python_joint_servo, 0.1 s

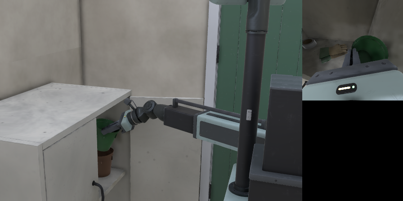R joints -65 140 42 -40 -65, 317 822 252, -6 88 -48, 95 19 24, 5. Torso joints 356. Camera -1097 122 828, 91 31 -26, 32 -95 1
arm.servo_j([-1.131, 0.140, 0.729, -0.692, -1.140])
arm.gripper.move(0.005)
torso.move(0.356)

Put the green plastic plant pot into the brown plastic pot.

arm.servo_j([-1.141, 0.150, 0.658, -0.721, -1.081])
